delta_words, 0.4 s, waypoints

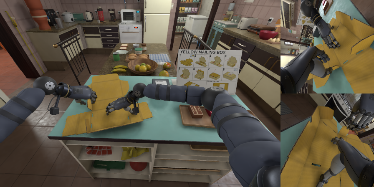R -110 539 453, -3 99 13, -100 -2 0, 96, tips 16 -37 105, 21 129 107, 4 129 109, -13 131 104, -30 124 84. L -287 445 461, -12 91 40, -95 1 -31, 25, tips 15 -27 124, 21 -67 125, 4 -67 125, -13 -67 121, -28 -69 110. Base. Head -19 40. Camera 536, 0 64 77, 100 0 0

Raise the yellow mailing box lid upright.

R right 4 down 27 away 2 tipnear 1 cw 1 tipright 2t504505503i499500500m499488507r500500500l500500499 L left 12 down 28 away 21 tipnear 4 ccw 3 tipright 1 close 1t500500500i500500500m500500500r500501500l500501500 B500500500
